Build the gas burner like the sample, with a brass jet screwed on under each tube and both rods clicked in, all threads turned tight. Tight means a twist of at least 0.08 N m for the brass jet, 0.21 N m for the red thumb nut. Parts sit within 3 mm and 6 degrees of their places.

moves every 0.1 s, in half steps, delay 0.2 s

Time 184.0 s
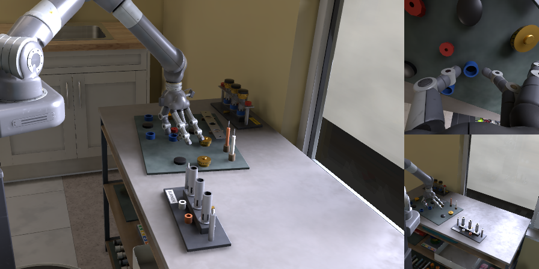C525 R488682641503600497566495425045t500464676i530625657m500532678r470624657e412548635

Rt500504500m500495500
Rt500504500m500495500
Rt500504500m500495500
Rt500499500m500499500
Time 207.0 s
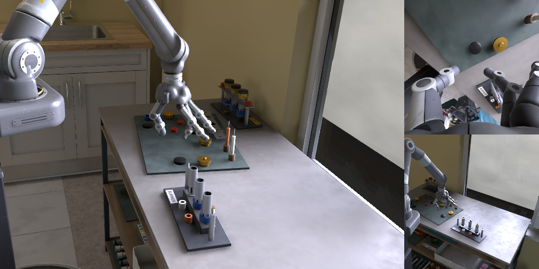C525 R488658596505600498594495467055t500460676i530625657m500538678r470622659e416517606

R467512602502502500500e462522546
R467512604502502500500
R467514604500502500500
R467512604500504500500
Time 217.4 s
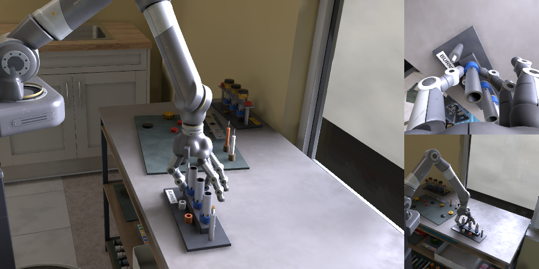C525 R508676536504600499596495474032t500471675i530594676m500526678r470594676e454531575

R500500500t500499500m500501500r500501500
Rt500498500m500502500r500501500
Rt500498500m500502500
Rm500501500
R500496500
R500476500i500507497r500507497
R500450500i500518490m500501500r500517491
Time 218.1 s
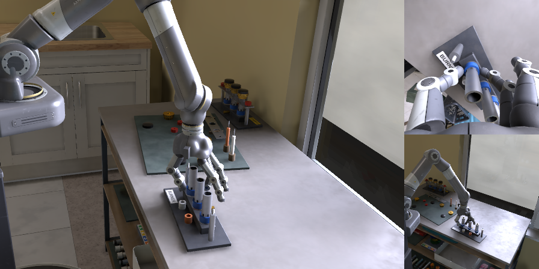C525 R508676536504600499596495474036t500469676i530594676m500528678r470596676e454531575

R498422502500500498500t500499500i500520489r500517490
R501406506i500519488r500516490
R512410524500498500500i500514490r500513490
R525430547i500509492r500511491e462480534
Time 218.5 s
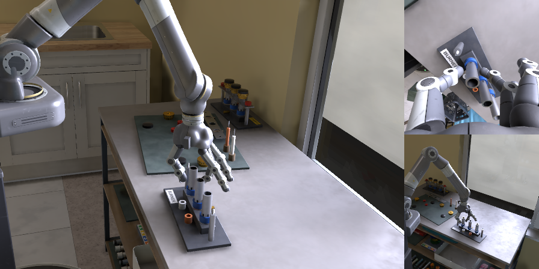C525 R508663536506600499596494474037t500469676i530612667m500529678r470611668e445521576

R537458573498496500500i500506495e478500545
R544482590498494500500r500504496e492512547
R549492597500492500500i500502498r500502498e500520547
R551494598500494498500
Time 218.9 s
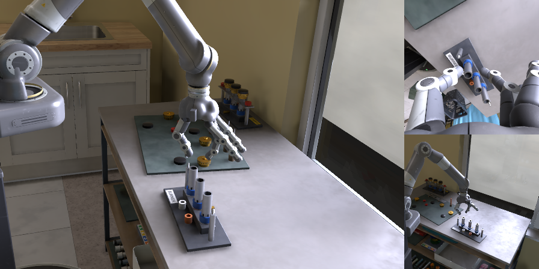C525 R514650548507600499597493476037t500468676i530624658m500529678r470623658e440520584

R547492597500494498500
R547492597500494498500
R549492597500494498500i500503497
R547494597500492500500i500503497
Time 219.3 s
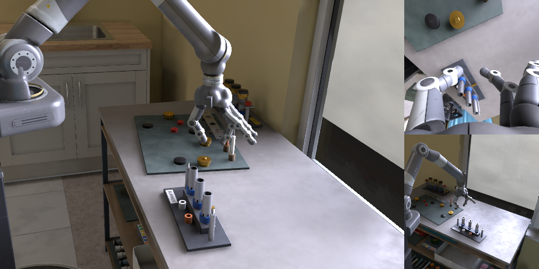C525 R524648570507600499598493481038t500468676i530620661m500529678r470624657e440525593

R547492597500492500500
R547492595502494498500i500503497
R546496593502494498500i500503497
R541502584500494498500i500503497
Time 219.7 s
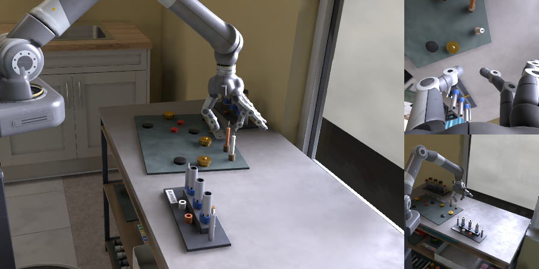C525 R535646591507600498599493486038t500468676i530619662m500529678r470624657e443533601

R528518553i500507494
R511532522
R502526502i500507494
hold
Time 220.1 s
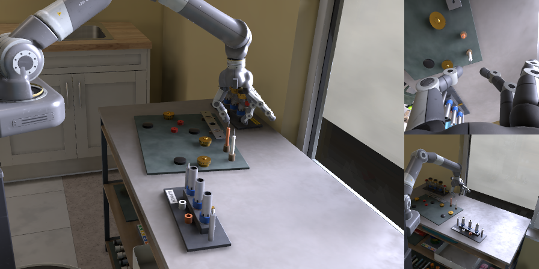C525 R542649606507600498599492489038t500468676i530620662m500529678r470624657e447541605

R500500500
hold
R500502498t500504500m500496500
R500520498m500495500e505512507
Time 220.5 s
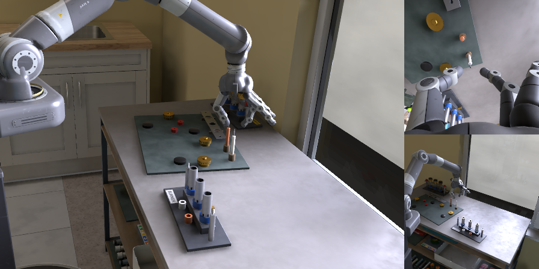C525 R543651606508600499599492489038t500468676i530625657m500529678r470624657e447541605

R500540500t500504500e509522510
R500546500t500504500m500495500e511522506
R500540498t500504500m500495500e512520504
R498534498t500504500
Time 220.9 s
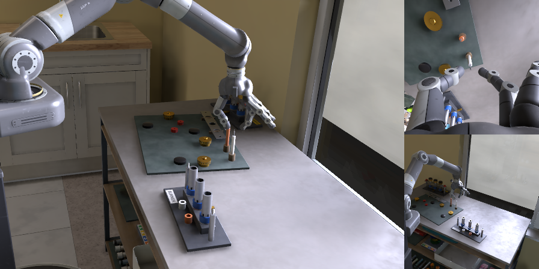C525 R543657606508600499599492489030t500472676i530625657m500525678r470624657e449545606

R500530500t500504500m500495500
R500524500t500504500m500495500
R500516500t500504500m500495500
R500506500t500504500m500495500
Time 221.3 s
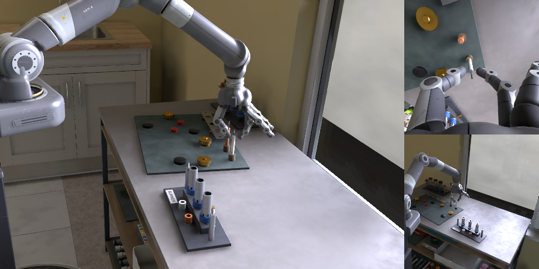C525 R543664606508600499599492489020t500476675i530625657m500519678r470624657e450548607

Rt500504500m500495500
R500500500t500504500m500495500
Rt500504500m500495500
Rt500503499m500494498
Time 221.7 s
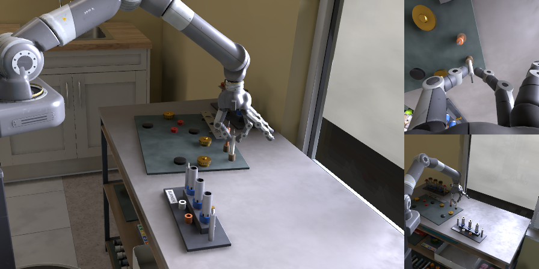C525 R543666606508600499599492489010t500480676i530625657m500514678r470624657e451549607

Rt500509496i500497503m500484492r500496504
Rt500516493i500493506m500474486r500493506
Rt500517492i500491508m500473485r500493506
R500494500t500520491i500492507m500470483r500492506
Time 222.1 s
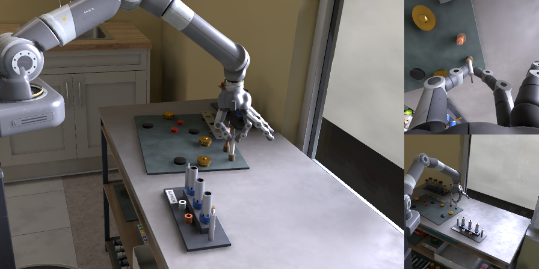C525 R543666606508600499599492489007t500482675i530623658m500512678r470623658e451549607

R500486500t500521490i500492506m500469482r500492506
R498472500t500521490i500492506m500467482r500492506
R498458500i500494504r500492505
R497444491t500521490i500495503r500492505
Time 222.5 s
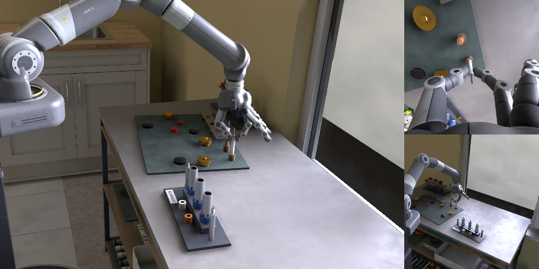C525 R543664606508600499599492489005t500483675i530613667m500511677r470613666e450547606

R491438480500498502500r500492505
R479444458500494502500i500496502r500492505
R467458432500490500500i500495503r500493504
R457468414500488500500i500494503
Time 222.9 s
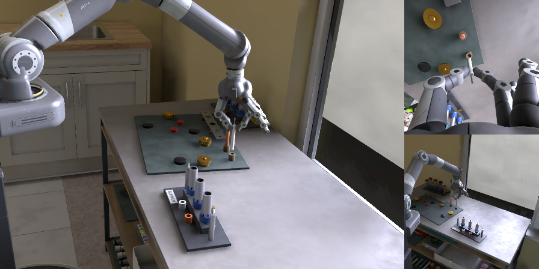C525 R541652603508600499599492490005t500483675i530607671m500511677r470604672e446538603

R452474407500488502500e476446460
R452476409500488502500e478452460
R454476409500488502500i500496502r500498500
R454476407500490502500
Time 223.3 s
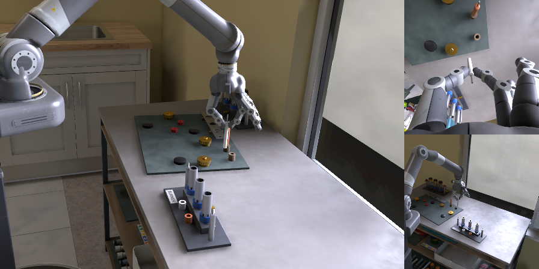C525 R532645584508600500600492499005t500483675i530601674m500511677r470599675e440525594

R454476407500490502500
R454476407498488500500i500497501r500498501
R454476409498488500500
R454476409500488502500
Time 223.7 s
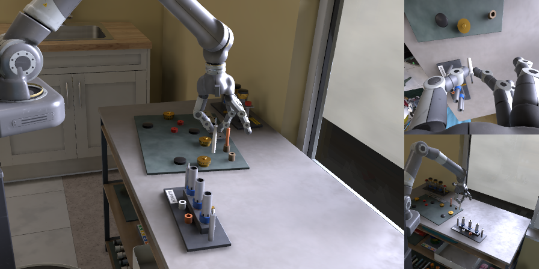C525 R521639564508600501599492508005t500483675i530597675m500511677r470596675e435515582

R454474407500488502500
R454478407500488502500
R454486407498488502500e484482461
R459510416498490502500e499494469
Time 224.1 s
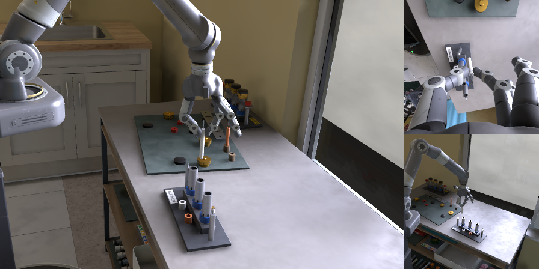C525 R511634544508600502598492518005t500483675i530595676m500511677r470595676e429508571

R465546431500492502500e521508473
R477576454500494500500e542522481
R489590478
R497584495
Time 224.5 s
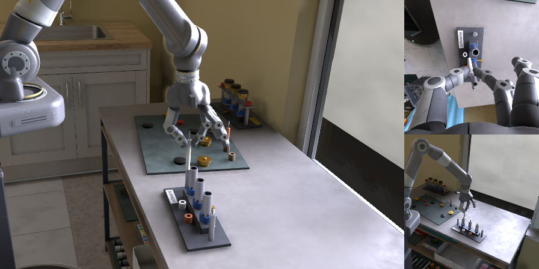C525 R503640527507600503597492525005t500483675i530595676m500511677r470595676e433510564

R500564502
R500538502
R500516500
hold
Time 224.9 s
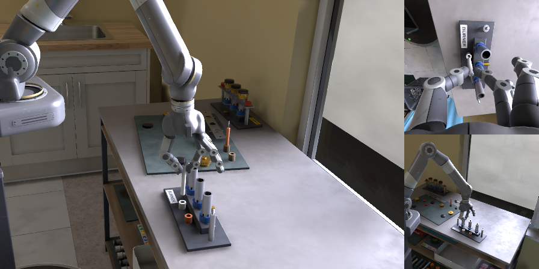C525 R502656525507600502596492526005t500483675i530595676m500511677r470595676e442515563

hold
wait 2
R500500500
R498502500
R498506500
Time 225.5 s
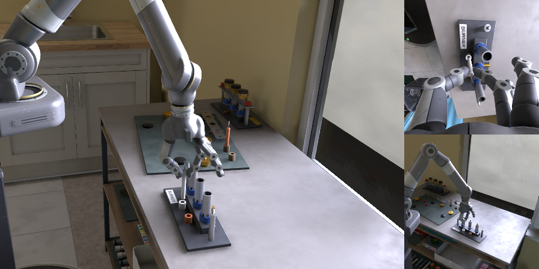C525 R502657525508600502596492526005t500483675i530595676m500511677r470595676e442516563

R500510500
R500510498
R500510498
R500510500
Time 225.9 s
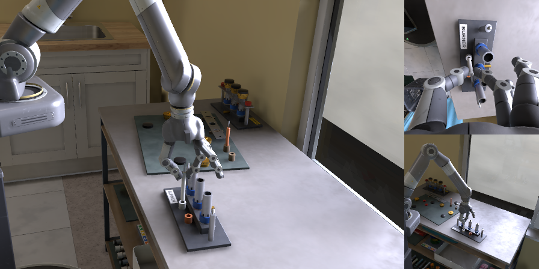C525 R502659525508600502596492526005t500483675i530595676m500511677r470595676e443516562

R500510500
R500510500
R500510500
R500510500
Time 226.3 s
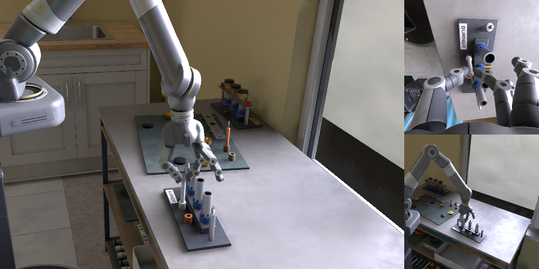C525 R502661525508600502596492525005t500483675i530595676m500511677r470595676e444518562

R500510500
R500510500
R498510500
R498510500
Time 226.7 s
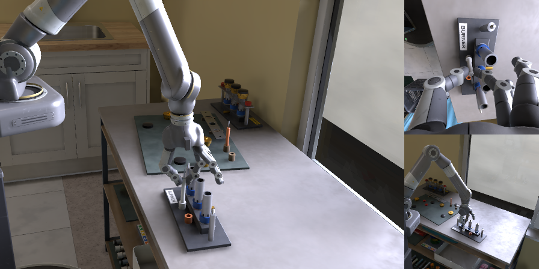C525 R502664525508600502596492526005t500483675i530595676m500511677r470595676e446519561

R500512500
R500508500
R500500500
hold
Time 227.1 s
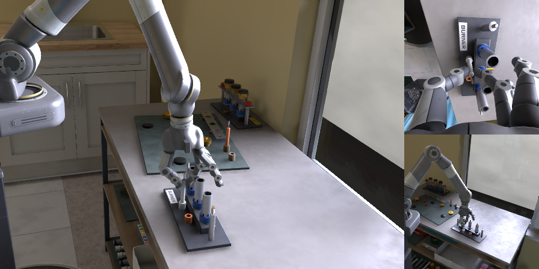C525 R502665525508600502596492526005t500483674i530595676m500511677r470595676e447519561

hold
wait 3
R500506502
R500512502
R498516500
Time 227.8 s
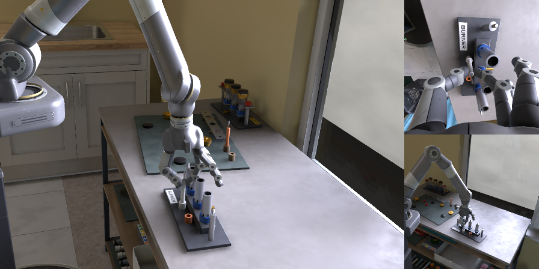C525 R502665525508600502596492526005t500483674i530595676m500511677r470595676e447519561

R498518500
R500516500
hold
R500512500
R500506500
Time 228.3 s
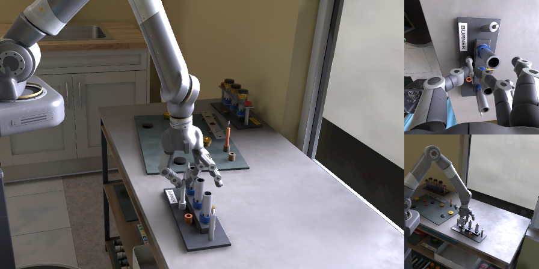C525 R502665525508600502596492526005t500484674i530595676m500511677r470595676e447520561

R500502500
R500498500
R500498500
hold
R500498498
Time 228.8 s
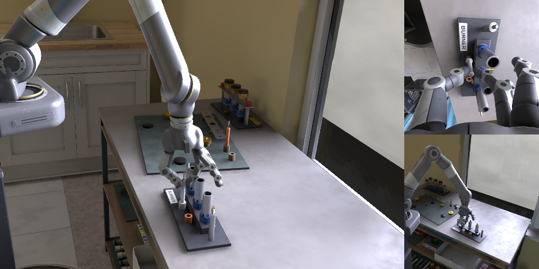C525 R502665525508600502596492526005t500483675i530595676m500511677r470595676e446519561

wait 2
Rt500511496m500482492
R500496500t500501500m500499500
R500476500t500499500m500501500
R500452500t500498500m500502500
R503428509t500497499m500503499
R507422521t500492500i500508496m500511500r500509496
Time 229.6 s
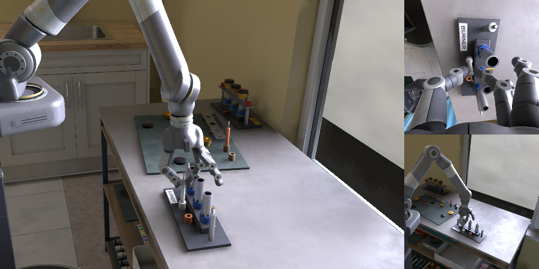C525 R502662525508600502596492526009t500481676i530595676m500513678r470595676e443517562

R520444552t500487500i500517491m500515500r500518490
R531474582t500490501i500517490m500513501r500523486
R537492597i500516489r500519487
R536498601500500502500i500514490m500504500r500513490
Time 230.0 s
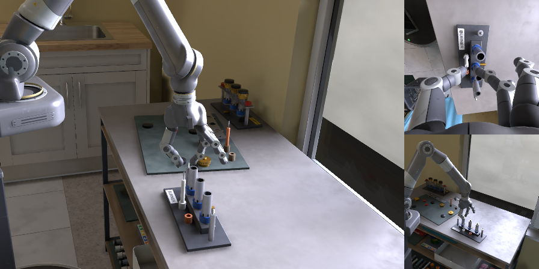C525 R505648533508600502596491525028t500473675i530606671m500524678r470606671e436512568

R537498597i500511491r500508494e503516555
R537498597i500507494
R537498597r500502498
R535496597i500502498
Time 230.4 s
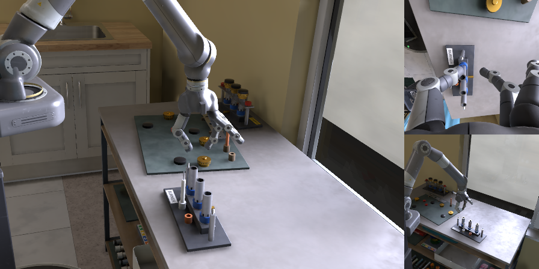C525 R513647555507600502596493525037t500469676i530622659m500529678r470624658e436515580

R537496597r500503497
R537498597
R537498597
R537496597
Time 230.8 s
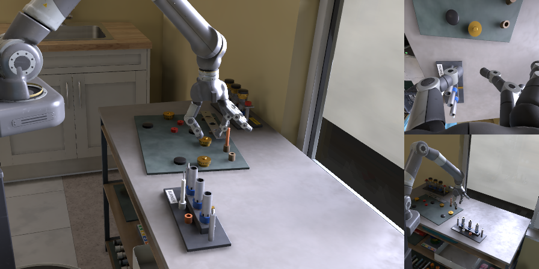C525 R521646576507600502596493525037t500469676i530624657m500530678r470621660e437520589

R535496597
R535498597e509538546
R537498597
R537498597
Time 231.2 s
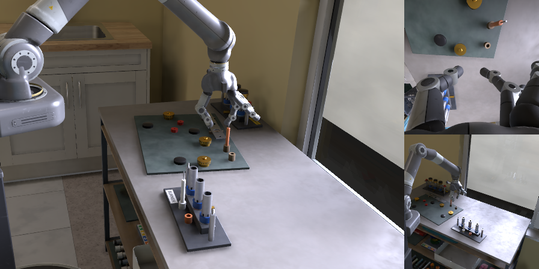C525 R529646598507600502596493525037t500469676i530624657m500530678r470622659e439528599

R535500593
R531506582
R520522552
R509534520
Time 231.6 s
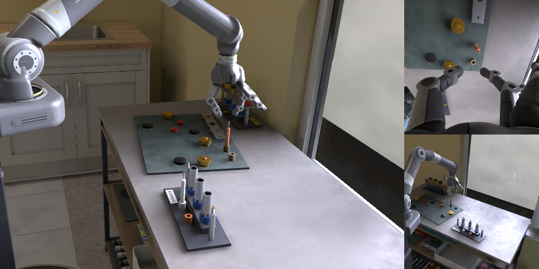C525 R537646619507600501596493525037t500469676i530624657m500530678r470622659e443538606

R502524502
R500508498
hold
hold
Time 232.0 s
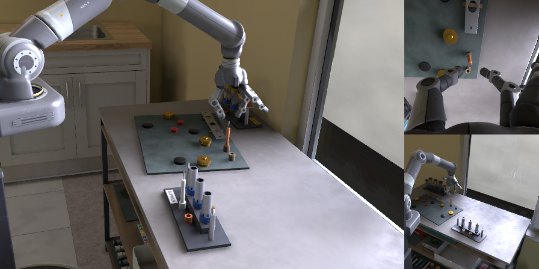C525 R539651623507600502596493525037t500469676i530624657m500530678r470622659e445541608

hold
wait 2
R498498498
hold
hold
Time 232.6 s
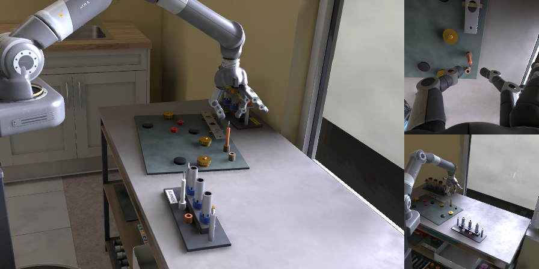C525 R539651623507600502596492525037t500469676i530624657m500530678r470622659e445541608

hold
R502522500t500504500m500496500r500502498
R500542500t500505500m500495500
R500548500t500505500
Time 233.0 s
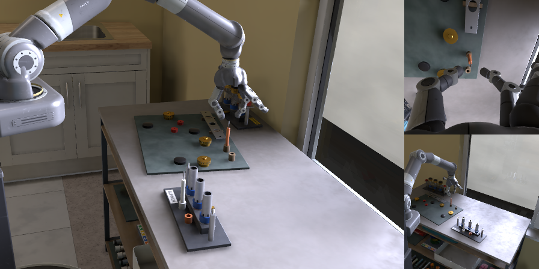C525 R539651623507600502596492525037t500469676i530624657m500530678r470622659e445542608

R500542500t500505500m500495500
R500534498t500505500m500495500
R500530498t500505500m500495500
R500522500t500505500m500495500
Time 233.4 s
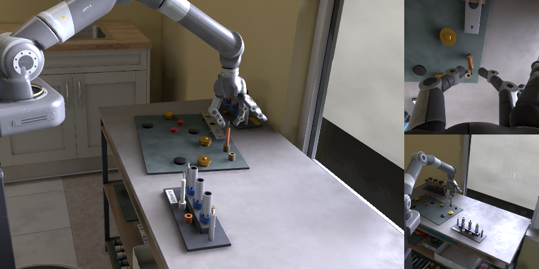C525 R539661623507600502596493525026t500475676i530624657m500524678r470621660e448546609

R500516500t500505500m500495500
Rt500505500m500495500
R500502500t500505500m500495500
Rt500505500m500495500
